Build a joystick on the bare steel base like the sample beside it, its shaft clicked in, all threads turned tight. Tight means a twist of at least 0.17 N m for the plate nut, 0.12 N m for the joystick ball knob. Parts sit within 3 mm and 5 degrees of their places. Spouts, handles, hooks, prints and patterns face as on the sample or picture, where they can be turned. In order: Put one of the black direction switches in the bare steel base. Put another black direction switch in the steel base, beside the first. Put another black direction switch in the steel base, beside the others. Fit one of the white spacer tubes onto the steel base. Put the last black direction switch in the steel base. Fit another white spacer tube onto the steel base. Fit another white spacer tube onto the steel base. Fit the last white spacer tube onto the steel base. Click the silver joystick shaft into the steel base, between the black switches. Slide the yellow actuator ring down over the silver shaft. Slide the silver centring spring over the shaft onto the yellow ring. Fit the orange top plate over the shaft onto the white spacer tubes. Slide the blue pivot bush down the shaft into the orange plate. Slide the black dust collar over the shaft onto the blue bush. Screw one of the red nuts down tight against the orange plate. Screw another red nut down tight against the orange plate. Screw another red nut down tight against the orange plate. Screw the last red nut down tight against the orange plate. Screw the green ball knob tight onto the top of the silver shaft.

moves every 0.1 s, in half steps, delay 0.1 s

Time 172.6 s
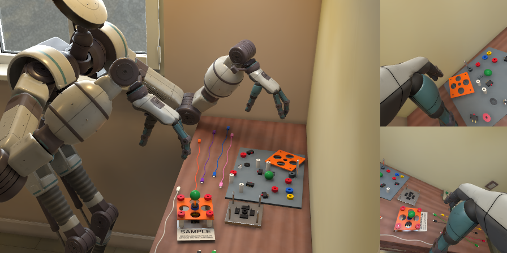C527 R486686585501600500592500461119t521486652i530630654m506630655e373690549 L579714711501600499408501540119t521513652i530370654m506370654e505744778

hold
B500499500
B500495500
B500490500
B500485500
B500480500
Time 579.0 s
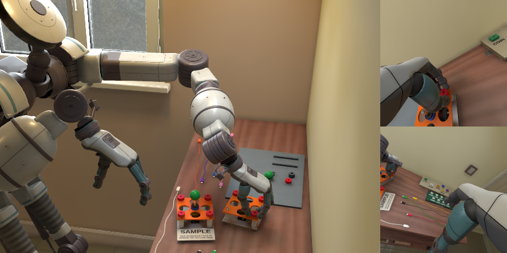C527 R461686527501600500592500461119t521486652i530630654m506630655e348690491 L554748587501600501401501516013t522458653i534423655m508426653e507666701

L505498502496586501500t501484495m500506498e497500571
L505498502496578501500t501485495i498510497m500505498
L505498502498570501500t501486496i498509497m500504498
L505498502498566501500t501487496e498506526
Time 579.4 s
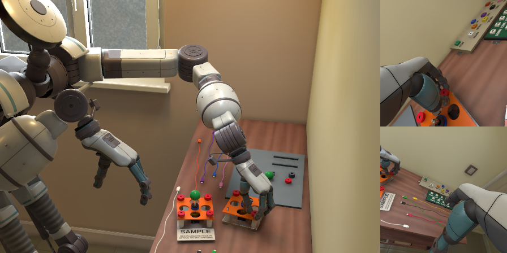C527 R461686527501600500592500461119t521486652i530630654m506630655e348689491 L555748587501600500426501567013t522459653i534424655m508426654e507666714

L504498501499562503500t501488496i498508497m500503498
L503498501499560503500t501488497
L503498501499560503500
L503498501499562503500t501486496i498510497m500505498
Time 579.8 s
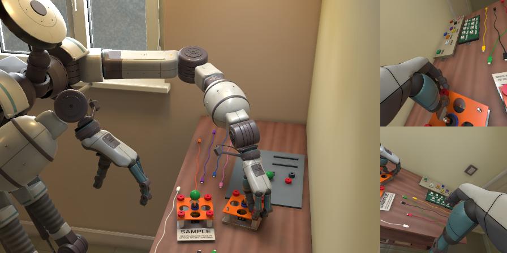C527 R461686527501600500592500461119t521486652i530630654m506630655e348690491 L555747587501600499461501592014t522458653i534423655m508426653e507669717

L503498501499564503500
L502498499499564503500e498544465
L502498499499564503500
L502498499500554500500t502487496
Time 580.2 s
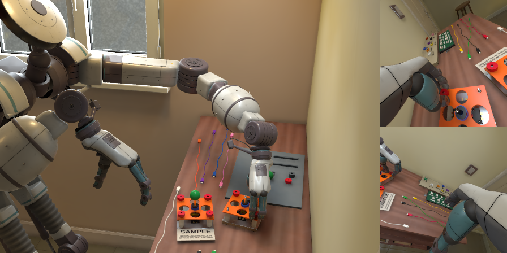C527 R461686527501600500592500461119t521486652i530630654m506630655e348690491 L556747588500600498504502600013t521458653i534423655m508425653e507678713

L500500500500540500500t502490497i498508498m500504499
L498498501500512500500t501496499i499503499m500502499
L498498501501484502500t499500500i500499500m500499500
L496498501503458501500t500501500e502472537
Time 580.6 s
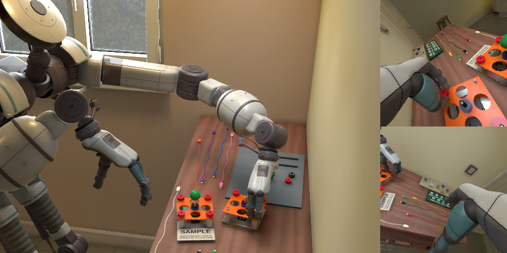C527 R461686527501600500592500461119t521486652i530630654m506630655e348690491 L556747587499600498524502597014t521459653i534423655m508425654e506683707

L498496501502442499500i500499500m500499500
L498496501499436498500t501501500i500499500m500499500
L498498501497434499500t501502500i500497500m500498500e501448538
L498500501497436499500t500506500i500495500m500495500
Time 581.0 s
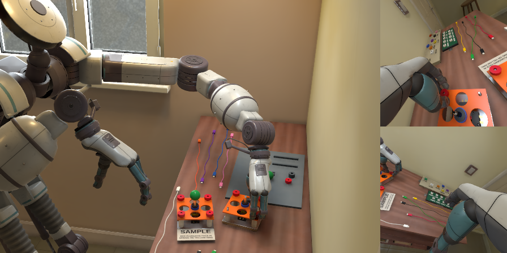C527 R461686527501600500592500461119t521486652i530630654m506630655e348690491 L555747587500600499486501599018t521460653i534421655m508423654e507676714

L498500501500440500500i499495500m501494500
L497502499500440500500t500504500i499498500e500484506
L497500499500436500500m501499500
L497502499499434498500i500501500
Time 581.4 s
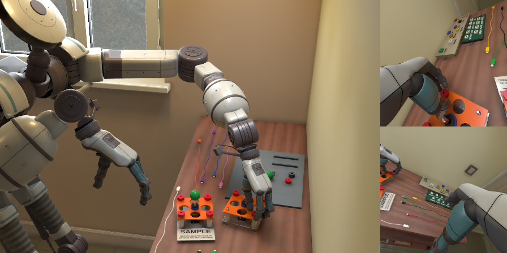C527 R461686527501600500592500461119t521486652i530630654m506630655e348690491 L555747587499600499446501584029t521466653i533417655m509417654e507668717

L499498498501432497500i500501500
L497502497501426497500
L497502497501420497500e502500446
L497500497501412497500
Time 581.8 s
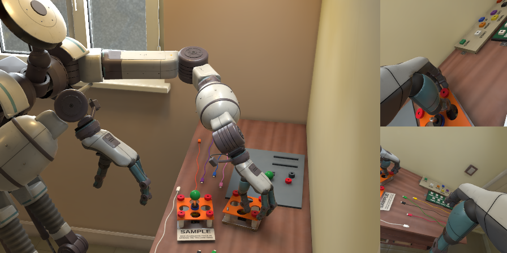C527 R461686527501600500592500461119t521486652i530630654m506630655e349690491 L555747587500600499412500548028t521466653i533418655m509418654e507668713

L497500497502408499500e500500415
L496502495502406499500
L498500494504406499500e492508393
L498500494506404498500e486502382
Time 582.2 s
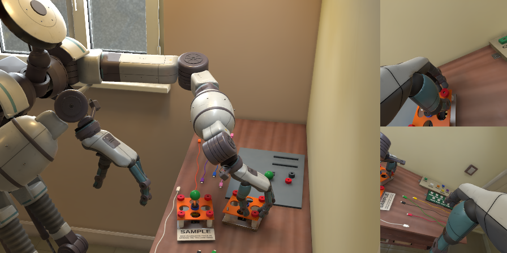C527 R461686527500600500592500461119t521486652i530630654m506630655e348690491 L554747587500600498401500487028t521466653i533418655m509418654e507669699

L498498494506404494500e480500376
L498498494510408492500
L498498494510416492500i500501500
L499502498506432498500m500499500e474526414
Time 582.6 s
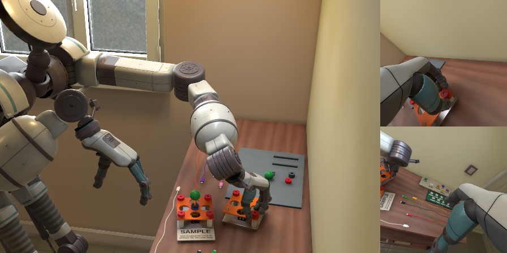C527 R461686527500600500592500461119t521486652i530630654m506630655e348690491 L555747586503600503429504430028t521466653i533418655m509418654e504670677

L501506502496450506500t501495499i500503499m500502500
L502504506492470507500t500498500i500502500m500501501
Lt500497500i500502500m500501500
Lt500502500i500499500
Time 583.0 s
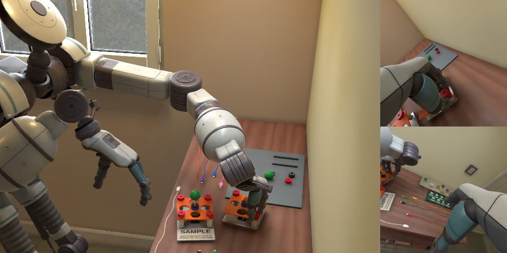C527 R461686527501600500592500461119t521486652i530630654m506630655e349690491 L555748586499600501454500411023t521463653i533420654m509419655e500675666

Lt500501500i500499500m500501500
hold
hold
L502500499500512500500t500501500
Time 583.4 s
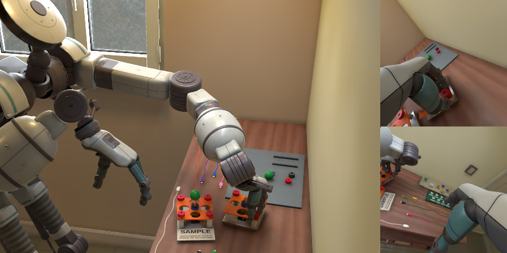C527 R461686527501600500592500461119t521486652i530630654m506630655e348690491 L555748586499600501454501411025t521464653i533419655m509419655e500675666

L502498499500530500500t500497500i500504500m500504500
L501498502500552500500t500494500i500505500m500505500e517476555
L497498503498570501500t500491500i500505500m500505500
L499498503498584501500t500497501i500500499m500505500
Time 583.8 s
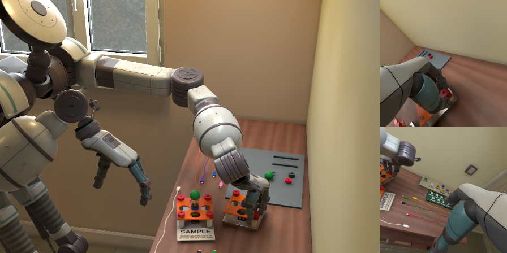C527 R461686527501600500592500461119t521486652i530630654m506630655e348690491 L555748586500600501433501426018t521461653i534422655m509423655e502673671

L497500503498590501500t500496499i499505499m500503499e520472601
L499500504498594501500t502483494i498512497m499509496
L501498504498596501500t503470487i497518494m499513493e512478608
L501500504498596501500t503468486i497518493m499514493
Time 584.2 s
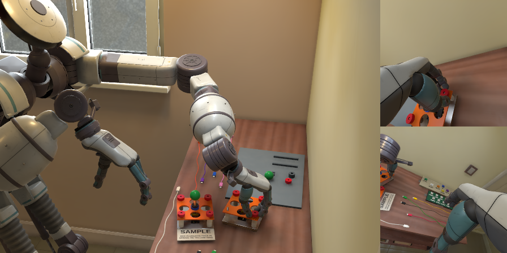C527 R461686527501600500592500461119t521486652i530630654m506630655e348690491 L555748587500600501402501479014t522459653i534423655m509426654e506667690

L501498504498594501500i497519493m499514494e504492596
L503498503496592501500t503469487i497520493m499514494
L505498502496588501500t503468487m499515494e498498573
L505498502497580503500t503469487
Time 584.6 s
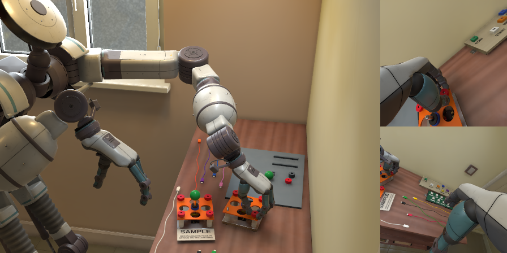C527 R461686527501600500592500461119t521486652i530630654m506630655e348690491 L555748587501600500410501543012t522457652i534423655m509427654e507666708

L503498501499572503500t502470488i497519493m499513494
L503498501498566501500t502472489i497518494m499512494
L503498501498562501500t502475490i498517494m500511495e500510517
L503498501499560503500t502476491i498516495m500510496
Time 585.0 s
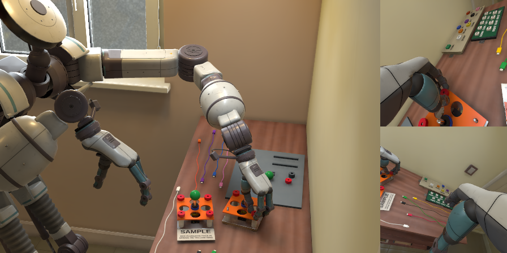C527 R461686527501600500592500461119t521486652i530630654m506630655e348690491 L555748587501600499441501581011t522458652i534423655m508428654e507667716

L502498499499560503500m500509496
L500498500499562503500t501477492i497515495
L500498500499564503500t502478492
L500498500501564502500i497514495e499546466
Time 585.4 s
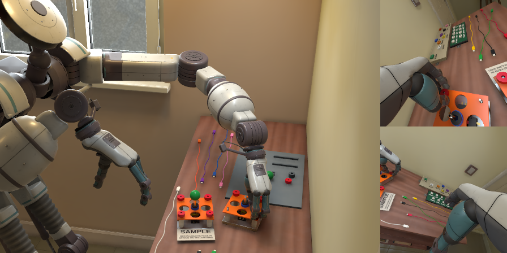C527 R461686527501600500592500461119t521486652i530630654m506630655e348690491 L556747588500600498479502598012t521458652i535424655m509427654e507673717

L500498500501564502500t502479493
L500500500500556500500
L499500503500546500500t502481494i497513496m500509496
L499498503500520500500t501491498i499505499m500504499e501500478
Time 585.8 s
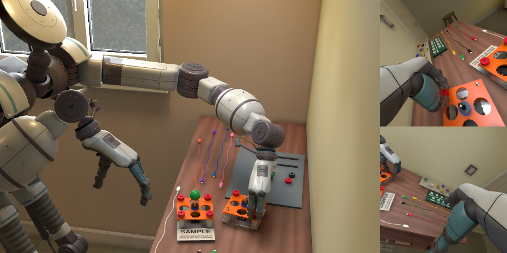C527 R461686527501600500592500461119t521486652i530630654m506630655e348690491 L556747587499600497520503598012t521458653i535425655m509427654e507682709

L497498503503490501500t501500500i500499500m500500501
L497498503502462499500m500499500
L499498503502444499500t501500499i500499499
L498498501500436500500t501500499i500499500m500500499
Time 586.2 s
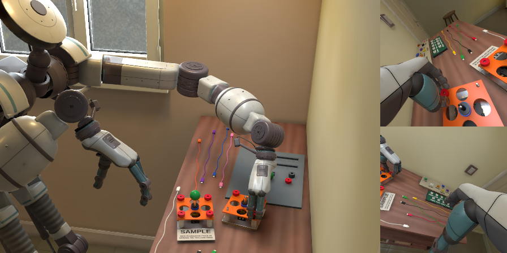C527 R461686527501600500592500461119t521486652i530630654m506630655e348690491 L556747587499600498511502599015t520460653i535423655m509425655e507681709

L498498501500434500500t500502500i500498500m500499499e501444538
L498498501499436498500t500506500i499495500m500494499
L498500501499438498500t501508500i499494499m500493499
L497502499499438498500t501505501i499496500e499478509
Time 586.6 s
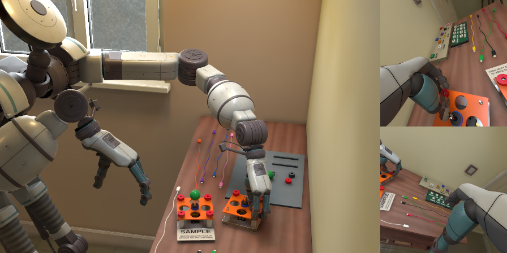C527 R461686527501600500592500461119t521486652i530630654m506630655e348690491 L555747588499600499467501594022t521463653i535419655m509421654e507671716

L497500499499436498500i499499500m500498500
L497502499499434498500i499501500
L499500498499432498500t500499500
L497500497499426498500i500501500
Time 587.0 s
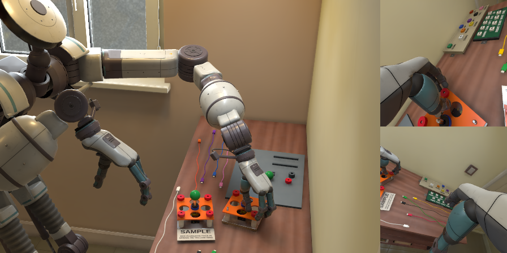C527 R461686527501600500592500461119t521486652i530630654m506630655e348690491 L555748588499600499430500571029t521467654i534417654m509417654e507667716

L497498497501420497500
L497500497501414497500e502498434
L498500494501410497500
L498500494502406499500e498500403
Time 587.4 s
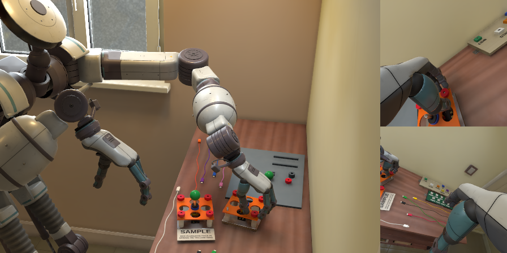C527 R461686527501600500592500461119t521486652i530630654m506630655e348690491 L554748587499600499403500523028t521466653i534418655m509417654e507668708

L498500494504404499500
L499500496505404496500e488504386
L498498494506404494500e481502379
L500496494507408491500
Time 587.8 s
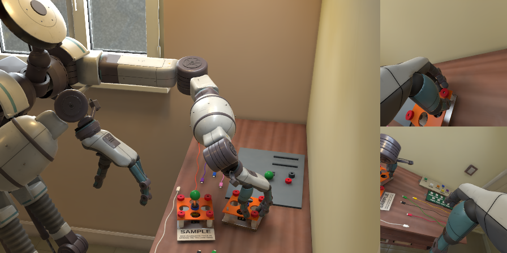C527 R461686527500600500592500461119t521486652i530630654m506630655e349690491 L554748587500600500409500458028t521466653i534418655m509417654e506669689

L500498494511414490500
L503500497507428495500t500498500i500502500m500502500e471522404
L502504499496446501500t500496499m500501500
L504504505491466505500t500499500i500501500
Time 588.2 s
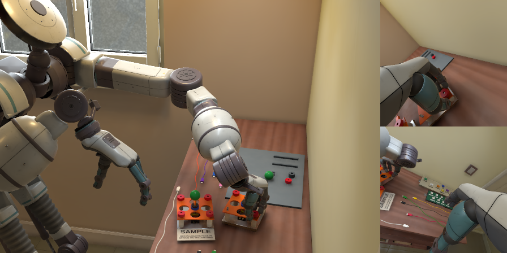C527 R461686527500600500592500461119t521486652i530630654m506630655e349690491 L555748586502600504445505417026t521465653i534418655m509418654e501673668

L502504506495484504500t500499500i500501500
Lt501493498i499503499m500503499
Lt501487497i499506499m500505499
Lt500501500i500500501m500501500
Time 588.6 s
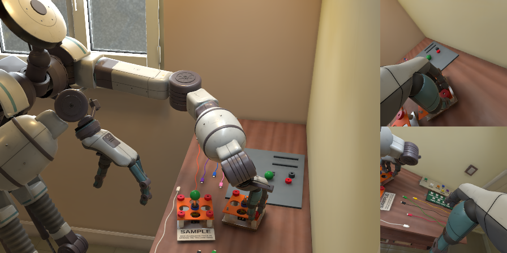C527 R461686527501600500592500461119t521486652i530630654m506630655e348690491 L555748587499600501454500411022t521462653i533421654m509420654e500675666

L500500500500502500500t500504501i501498501m500499501
L501498502499510498500m500501501
L499498503497520499500m500503501
L500498500498534501500m500504500
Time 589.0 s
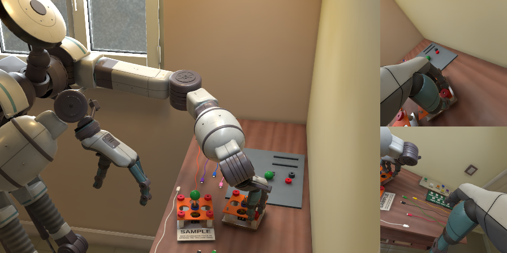C527 R461686527501600500592500461119t521486652i530630654m506630655e348690491 L555748586500600501450501413023t521464653i534420655m509421654e500674666

L500498500500548500500m500505500
L498498501500554500500m500505500e517476555
L499498503500554500500t501493499i499504499m500502499
L501500502500554500500t502478494i498511497m500508496
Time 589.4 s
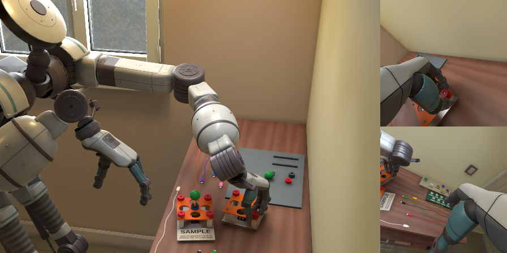C527 R461686527501600500592500461119t521486652i530630654m506630655e348690491 L555748587500600501425501434021t521465653i534420655m509426655e503671675

L501500502498554501500t504466487i497517494m499513492
L501500502498554501500t503466486i498518494m499515493e511482562
L501498502498554501500i498519493
L503498501498556501500m499515493
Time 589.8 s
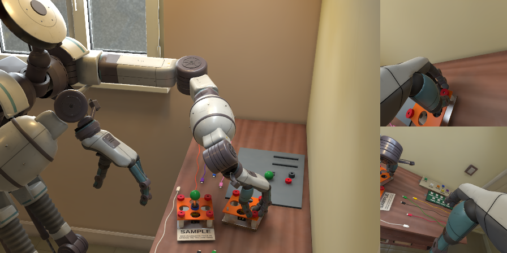C527 R461686527501600500592500461119t521486652i530630654m506630655e348690491 L554748587500600501406501466012t522458652i534423654m508428653e506668687

L503498501498556501500
L503498503498554501500i496517494e504490560
L503498503498554501500
L503498501498554501500t504469487i496516494m500513494
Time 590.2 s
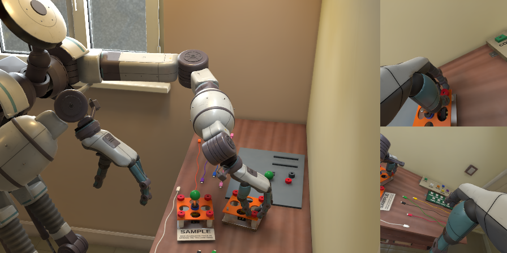C527 R461686527501600500592500461119t521486652i530630654m506630655e348690491 L554748587501600500400501504011t522458652i535424654m508429653e507666699

L503498501498554501500e500498555
L503498501498554501500t504471488m500512494
L503498501498554501500t503471488i497516494
L503498501498554501500e499498539
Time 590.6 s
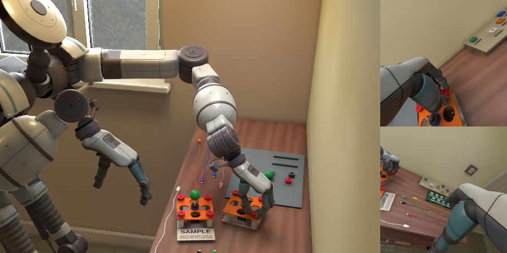C527 R461686527501600500592500461119t521486652i530630654m506630655e348690491 L555748587501600499409501541011t523458652i534424654m509429653e507666709

L503498501499554503500t502472489
L503498501501554502500m499511495
L503498501501554502500
L502498499498556501500e500508511
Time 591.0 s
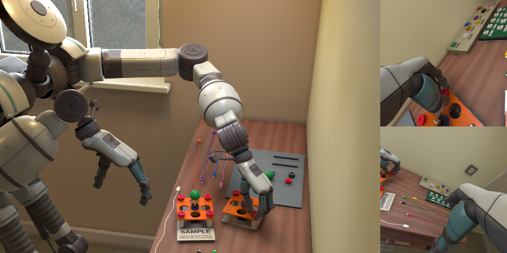C527 R461686527501600500592500461119t521486652i530630654m506630655e348690491 L555748587501600499431501572011t522458652i534424654m508429653e507666715

L502498499498556501500
L502498499498554501500
L502498499499554503500
L500498500501554502500
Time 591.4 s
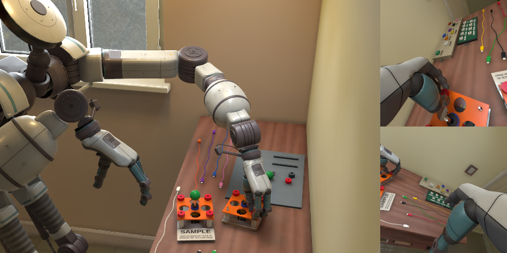C527 R461686527501600500592500461119t521486652i530630654m506630655e348690491 L555748587501600498463502593011t522458652i534424654m508429653e507669717

L500498500501554502500
L500498500501556502500e500538470
L500498500501556502500
L500498500500556500500
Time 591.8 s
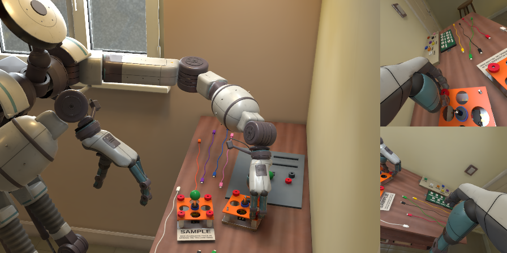C527 R461686527501600500592500461119t521486652i530630654m506630655e348690491 L556747587500600498501502600011t522458652i534424654m508429653e507677714

L500498500500552500500
L499500503500534500500
hold
hold
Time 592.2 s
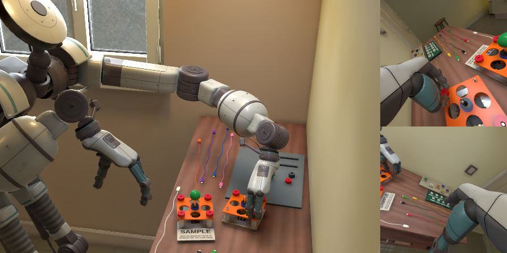C527 R461686527501600500592500461119t521486652i530630654m506630655e349690491 L556747587499600497530503595011t522458652i534423654m508428653e507683706

hold
hold
L500500500500500500500
hold
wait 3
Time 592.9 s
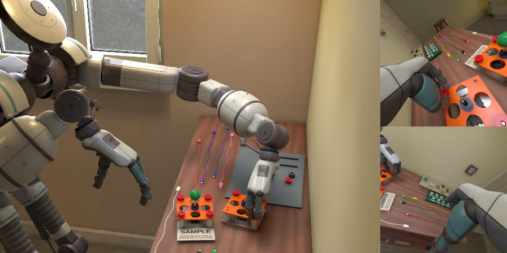C527 R461686527501600500592500461119t521486652i530630654m506630655e349690491 L556747587499600497530503595011t522458652i534423654m508429653e507683705

hold
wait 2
L499498503t501481493i498512496m500508496
L497498503502496499500t500494498i499503499m500502499
L497496503502486499500t500501500i500499500m500499500
